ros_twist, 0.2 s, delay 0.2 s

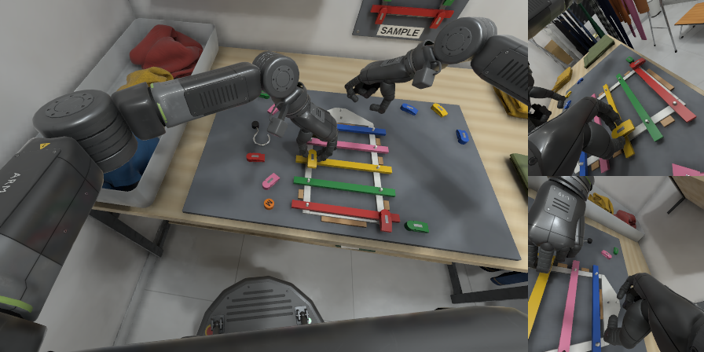R 539 -305 104, 0 0 -100, 70 72 0, 18, tips 17 23 106, 17 70 108, 6 43 74, -10 40 66, -22 39 60. L 432 -161 61, 0 1 -100, 24 97 0, 15, tips 15 -33 124, 23 -64 125, 6 -62 125, -10 -42 56, -22 -42 51. Base. Head -5 54. Camera 104 -10 521, 51 -5 -86, -9 -100 1

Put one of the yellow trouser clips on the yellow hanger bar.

right_twist: {linear: {x: 0.000, y: 0.000, z: 0.000}, angular: {x: 0.00, y: 0.00, z: 0.00}}
right_gripper: {position: 0.018}
right_thumb: {thumb_x: 0.000, thumb_y: 0.000, thumb_z: 0.000}
right_index: {index_x: 0.000, index_y: 0.000, index_z: 0.000}
right_middle: {middle_x: 0.000, middle_y: 0.000, middle_z: 0.000}
right_ring: {ring_x: 0.000, ring_y: 0.000, ring_z: 0.000}
right_little: {little_x: 0.000, little_y: 0.000, little_z: 0.000}
left_twist: {linear: {x: 0.000, y: 0.000, z: 0.000}, angular: {x: 0.00, y: 0.00, z: 0.00}}
left_gripper: {position: 0.001}
left_thumb: {thumb_x: 0.000, thumb_y: 0.000, thumb_z: 0.000}
left_index: {index_x: 0.000, index_y: 0.000, index_z: 0.000}
left_middle: {middle_x: 0.000, middle_y: 0.000, middle_z: 0.000}
left_ring: {ring_x: 0.000, ring_y: 0.000, ring_z: 0.000}
left_little: {little_x: 0.000, little_y: 0.000, little_z: 0.000}
cmd_vel: {linear: {x: 0.000, y: 0.000}, angular: {z: 0.00}}
head: {pan: 0.00, tilt: 0.00}
